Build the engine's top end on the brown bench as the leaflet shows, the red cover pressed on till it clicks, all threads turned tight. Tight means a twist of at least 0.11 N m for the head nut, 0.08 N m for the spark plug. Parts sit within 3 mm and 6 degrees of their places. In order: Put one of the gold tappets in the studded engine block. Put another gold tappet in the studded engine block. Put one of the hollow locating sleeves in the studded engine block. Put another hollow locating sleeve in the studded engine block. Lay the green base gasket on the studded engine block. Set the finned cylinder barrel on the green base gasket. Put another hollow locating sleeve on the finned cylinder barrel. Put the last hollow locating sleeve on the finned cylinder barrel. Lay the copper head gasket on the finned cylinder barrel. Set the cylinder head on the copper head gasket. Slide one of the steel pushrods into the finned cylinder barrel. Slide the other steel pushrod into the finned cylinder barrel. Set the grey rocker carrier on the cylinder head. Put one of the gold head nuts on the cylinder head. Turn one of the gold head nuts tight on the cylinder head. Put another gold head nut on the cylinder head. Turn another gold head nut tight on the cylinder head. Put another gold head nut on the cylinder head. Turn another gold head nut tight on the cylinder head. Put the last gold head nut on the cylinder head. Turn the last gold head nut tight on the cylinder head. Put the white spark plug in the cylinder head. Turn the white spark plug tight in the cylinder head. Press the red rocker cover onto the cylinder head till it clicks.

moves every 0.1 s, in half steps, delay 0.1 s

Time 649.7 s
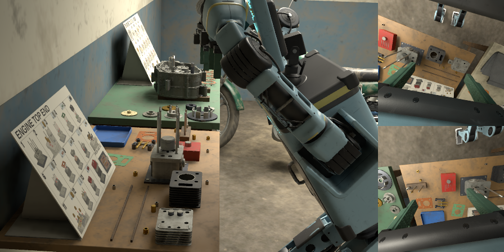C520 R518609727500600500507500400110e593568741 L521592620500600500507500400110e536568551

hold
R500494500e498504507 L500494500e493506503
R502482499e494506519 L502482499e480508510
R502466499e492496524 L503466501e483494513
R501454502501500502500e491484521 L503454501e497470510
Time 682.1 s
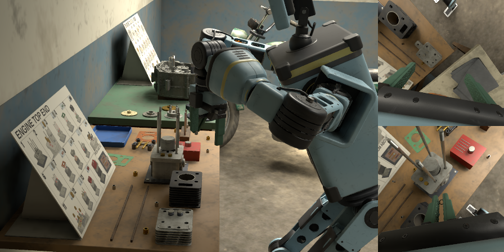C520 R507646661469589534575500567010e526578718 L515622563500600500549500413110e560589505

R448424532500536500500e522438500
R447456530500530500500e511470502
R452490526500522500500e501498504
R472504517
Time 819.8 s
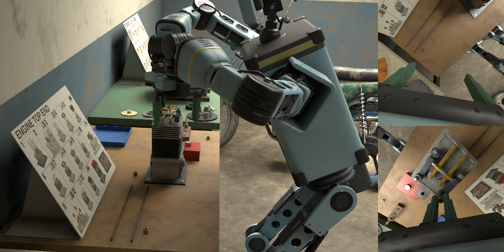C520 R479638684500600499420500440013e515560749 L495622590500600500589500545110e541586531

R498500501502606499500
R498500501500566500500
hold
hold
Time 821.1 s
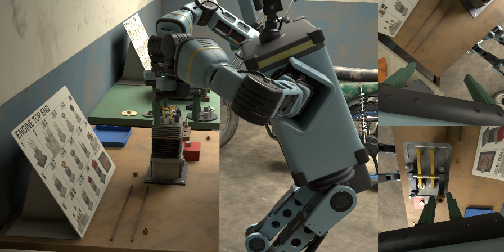C520 R479638684500600499407500462025e515559748 L495622590500600500589500545110e541585531

R500500500500386500500e489528515
R500500500500386500500
R500500500500386500500e492524512
R500502500500386500500
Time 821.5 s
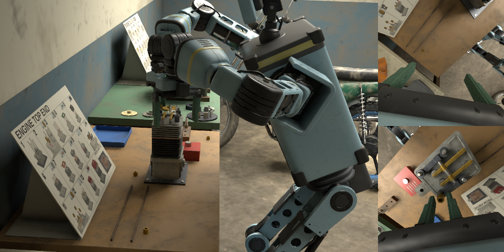C520 R479638684501600500470500405025e513566751 L495622590500600500589500545110e541586531

R500502500500386500500e491526510
R500500500498386501500
R500500500498388501500e495520508
R500502500500386500500
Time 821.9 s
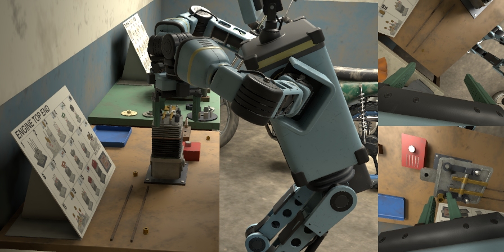C520 R478638684500600499553499415025e511571754 L495622590500600500589500545110e541586531

R500500500500386500500e493522503
R500500500500386500500
R500500500500386500500e496518506
R500500500500386500500
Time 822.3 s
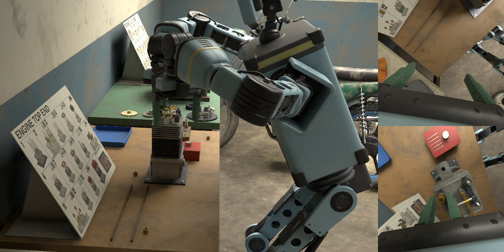C520 R479638684501600499599499487025e509576755 L495622590500600500589500545110e541586531

R500500500500386500500e496512501
R500500500501386502500
R500500500500386500500
R501502502500386500500e498516505
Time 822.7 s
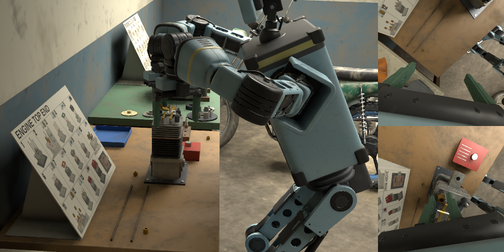C520 R479638684500600500574500567025e508580755 L495622590500600500589500545110e541585531

R500500500498388501500
R500500500500386500500e496514501
R500500500500386500500
R499500498500386500500e499510503
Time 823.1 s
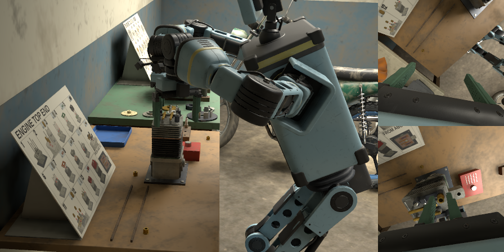C520 R479638684500600500496500600025e508583756 L495622590500600500589500545110e541586531

R500502500500394500500
R500500500500434500500
hold
hold
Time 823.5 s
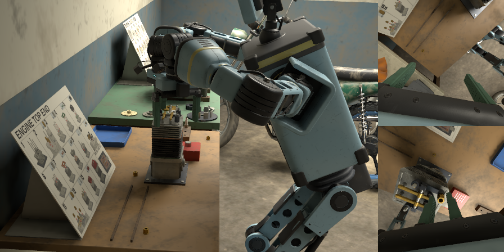C520 R479638684500600500439500579025e507585756 L495622590500600500589500545110e541586531

hold
R500500500500500500475
hold
hold
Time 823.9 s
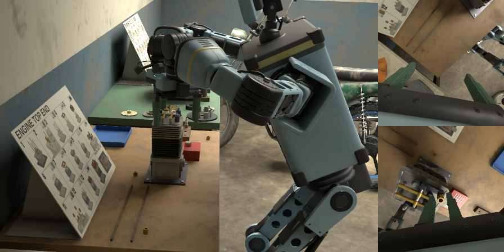C520 R479638684501600500439501579014e507585756 L495622590500600500589500545110e541586531

hold
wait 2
R500500500500526500500
R500500500500572500500e503490503
R500500500500604500500
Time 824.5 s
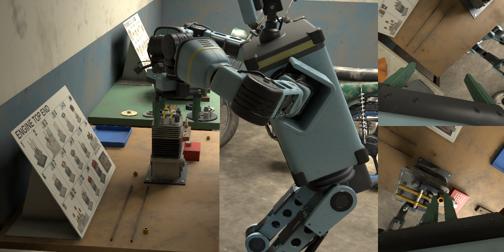C520 R479638684501600500452501588013e508584756 L495622590500600500589500545110e541585531

R500500500500614500500e502484499
R500500500500614500500
R500500500500614500500e503484497
R500500500500614500500
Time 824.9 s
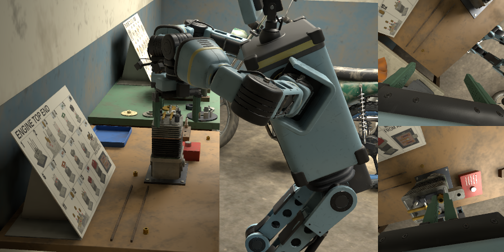C520 R479638684500600499535500594013e508581756 L495622590500600500589500545110e541585531

R500500500500614500500e502484495
R500500500500614500500
R500500500502614499500e505480496
R500500500502614499500
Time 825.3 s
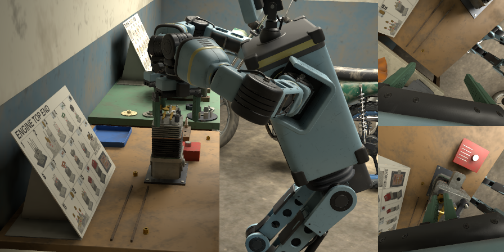C520 R479638684500600499594500533013e509577755 L495622590500600500589500545110e541585531

R500500500500614500500e507476495
R500500500500612500500
R500500500500614500500
R500500500500614500500e507478495
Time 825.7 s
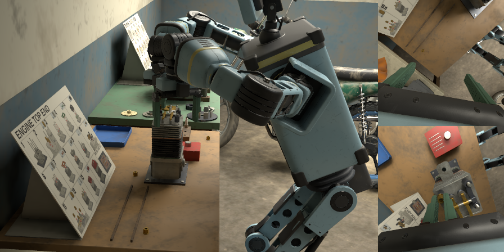C520 R479639684500600500586500449013e510573754 L495622590500600500589500545110e541586531

R500500500500614500500
R500500500500614500500e508476493
R501500502500614500500
R501500502500614500500e509474490
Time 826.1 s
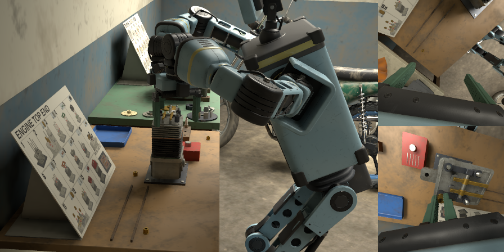C520 R479639684500600499516499401013e512568753 L495622590500600500589500545110e541586531

R501500502500614500500
R501500502500614500500e510472486
R501500502499614498500
R501500502499614498500e511472485
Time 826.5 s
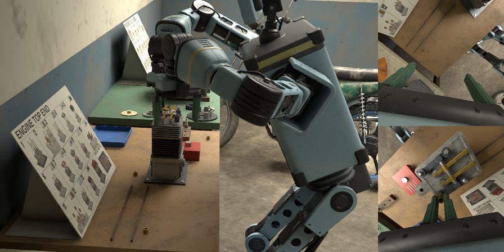C520 R479639684500600499435499424013e514562750 L495622590500600500589500545110e541586531

R501500502502614499500
R501500502502588499500
R501500502502542499500
hold
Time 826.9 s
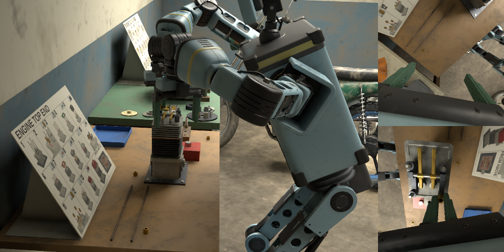C520 R479639684500600499401500486013e516558747 L495622590500600500589500545110e541586531

hold
R501498502500500500512
hold
hold
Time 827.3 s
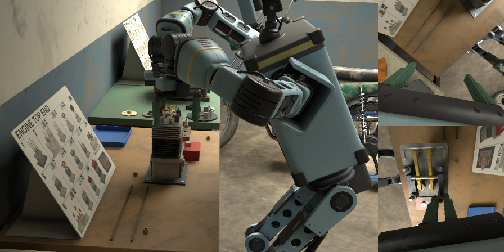C520 R479638684500600499401500487025e516558748 L495622590500600500589500545110e541586531

hold
R499500498500490500500
R500502500500450500500e493512505
R500500500500408500500
